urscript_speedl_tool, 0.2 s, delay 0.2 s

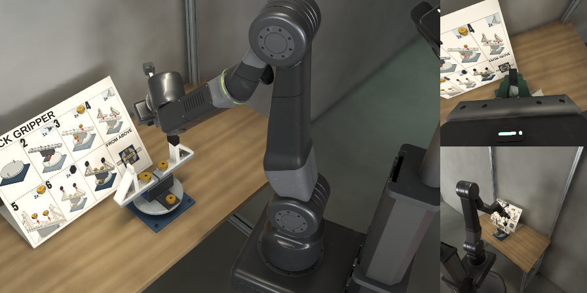R -182 876 974, -30 82 49, 86 1 50, 16. Base. Camera 1131, 0 71 70, 100 0 0

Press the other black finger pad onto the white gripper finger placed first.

speedl(in_tool([-0.134, -0.180, -0.080, 0.24, 0.12, -0.34]), a=5)
rq_move(254)
set_base([0.000, 0.000, 0.00])
